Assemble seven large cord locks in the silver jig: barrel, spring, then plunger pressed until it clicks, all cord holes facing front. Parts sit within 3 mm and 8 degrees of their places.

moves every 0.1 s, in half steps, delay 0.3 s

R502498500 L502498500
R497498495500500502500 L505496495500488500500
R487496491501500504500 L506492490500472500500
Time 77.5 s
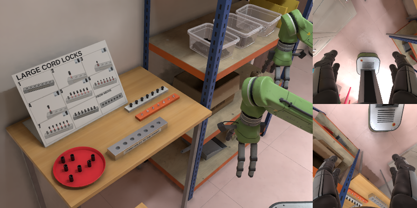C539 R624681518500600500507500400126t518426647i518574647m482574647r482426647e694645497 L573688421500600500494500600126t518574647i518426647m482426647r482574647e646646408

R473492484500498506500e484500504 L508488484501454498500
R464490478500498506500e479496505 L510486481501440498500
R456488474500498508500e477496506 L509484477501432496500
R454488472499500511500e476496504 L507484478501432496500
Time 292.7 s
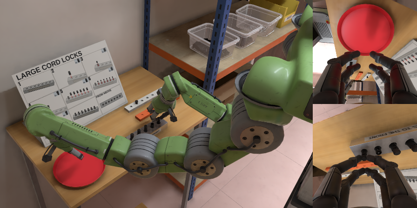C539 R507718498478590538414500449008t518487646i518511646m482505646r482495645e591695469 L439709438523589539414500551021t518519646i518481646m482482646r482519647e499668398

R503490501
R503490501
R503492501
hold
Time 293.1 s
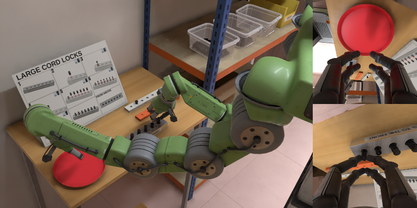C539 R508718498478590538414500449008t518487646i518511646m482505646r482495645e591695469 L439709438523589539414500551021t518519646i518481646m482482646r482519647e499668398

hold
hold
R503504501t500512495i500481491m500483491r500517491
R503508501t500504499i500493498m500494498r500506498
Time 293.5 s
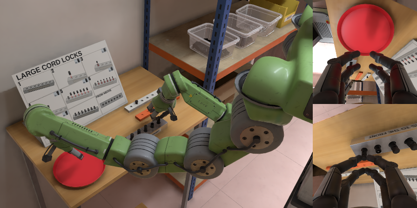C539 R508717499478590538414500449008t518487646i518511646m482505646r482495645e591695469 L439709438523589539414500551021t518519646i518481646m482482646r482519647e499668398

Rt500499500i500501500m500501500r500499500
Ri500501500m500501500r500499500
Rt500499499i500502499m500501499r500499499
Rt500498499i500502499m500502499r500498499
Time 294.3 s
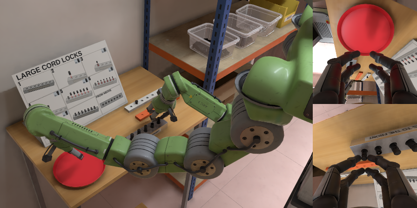C539 R508718499478590538414500449014t518484646i518514646m482508645r482492645e591695469 L439709438523589539414500551021t518519646i518481646m482482646r482519647e499668398

R502480499r500497500
R501474502m500501500
R489474518500498500500
R477482536
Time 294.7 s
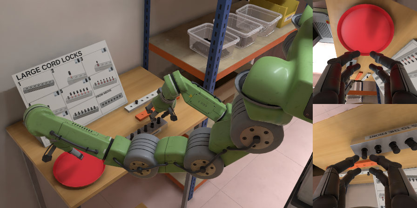C539 R508717499478590538414500449022t518480647i518519647m482518647r482482646e591695469 L439709438523589539414500551021t518519646i518481646m482482646r482519647e499668398

R461490557500494500500
R452496573500492500500
R447498581498492501500
R447498581499492503500
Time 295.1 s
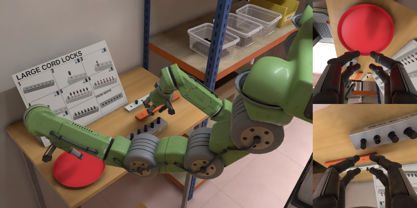C539 R504712503478590537414500448022t518481646i518519647m482519647r482481646e587692470 L439709438523589539414500551021t518519646i518481646m482482646r482519647e499668398

R446498579501492502500
R448500578501492502500
R455510567501494502500
R465524552501494502500
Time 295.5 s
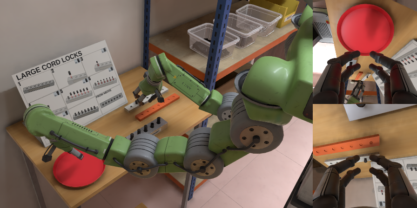C539 R492712520476590536418500443022t518481646i518519647m482519647r482481646e577688477 L439709438523589539414500551021t518519646i518481646m482482646r482519647e499668398

R480532530
R494530513
R503518501
R504506500
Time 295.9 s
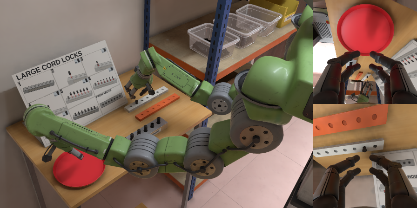C539 R483716533475590535420501440022t518481646i518519647m482519647r482481646e568682485 L439709438523589539414500551021t518519646i518481646m482482646r482519647e499668398

hold
hold
hold
R503512501498496501500
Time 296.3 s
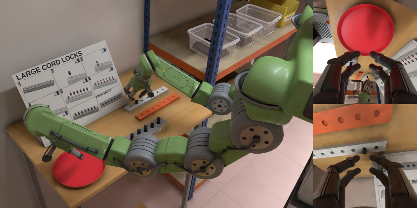C539 R482719533474590535420501440022t518481646i518519647m482519647r482481646e569683485 L439709438523589539414500551021t518519646i518481646m482482646r482519647e499668398

R504522500
R504524500500496500500
R502518499
R502510499
hold
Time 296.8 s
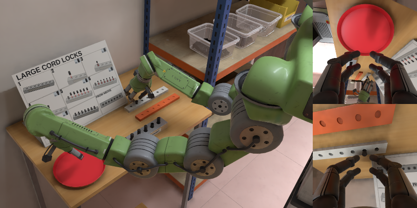C539 R482722533473590534421500438022t518481646i518519647m482519647r482481646e569684485 L439709438523589539414500551021t518519646i518481646m482482646r482519647e499668398

R503498501
hold
Rt500502500i500497500m500497500r500502500
Rt500504500i500494500m500495500r500504500
Rt500504500m500495500r500504500
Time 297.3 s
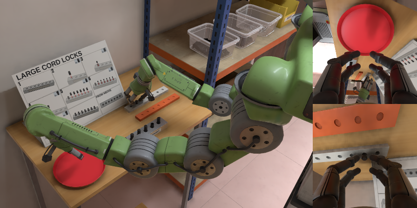C539 R482724533473590534422500438022t518481646i518519647m482519647r482481646e570684485 L439709438523589539414500551021t518519646i518481646m482482646r482519647e499668398

Rt500504500i500494500m500495500r500504500
Rt500504500i500494500m500495500r500504500
Rt500499500i500499499m500495500r500504500
Rt500499500m500495500r500504500
Rm500495500r500504500
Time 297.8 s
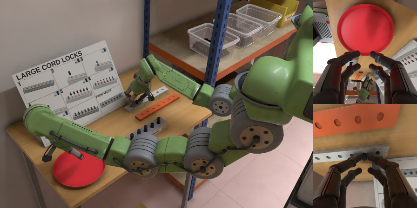C539 R482724533473590534422500438012t518485646i518513647m482514647r482485646e570684485 L439709438523589539414500551021t518519646i518481646m482482646r482519647e499668398

Rm500495500r500505500
Rr500505500
Rr500505500
Rt500504498i500495498m500494497r500505497
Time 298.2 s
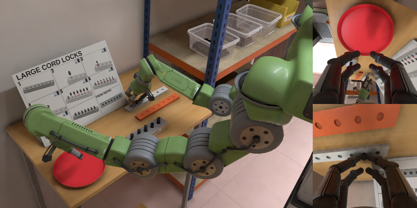C539 R482724533473590534422500438013t518484647i518513646m482508647r482490646e570684485 L439709438523589539414500551021t518519646i518481646m482482646r482519647e499668398

Rt500511496i500486494m500485492r500513493
Rt500516493i500478489m500476486r500521487
Rt500516493i500477488m500476486r500522487
hold
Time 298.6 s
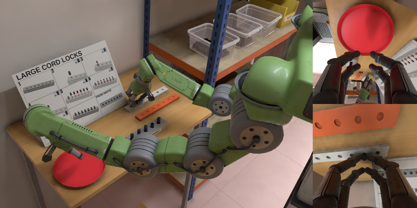C539 R482724533473590534422500438012t518485646i518513646m482506647r482493647e570684485 L439709438523589539414500551021t518519646i518481646m482482646r482519647e499668398

hold
R503488501
R504472500
R504450495501502502500
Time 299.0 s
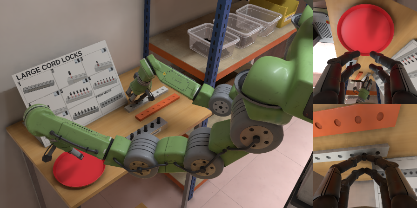C539 R482724533473590534422500438008t518487646i518511645m482504646r482494645e570684485 L439709438523589539414500551021t518519646i518481646m482482646r482519647e499668398

R510434485501506502500
R522434458500518500500
R537446431499530498500
R543468414499538498500
